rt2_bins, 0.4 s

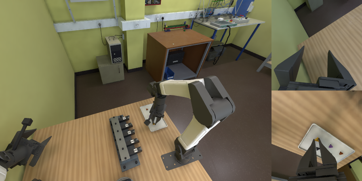R 261 -235 27, -1 -1 -100, 66 75 -2, 12. L 299 320 117, 70 -14 -70, -52 -77 -37, 75. Camera -81 -23 650, 70 -20 -69, -28 -96 0

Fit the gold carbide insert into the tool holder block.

0 137 167 154 129 123 121 218 128 128 128 128 128 128 0
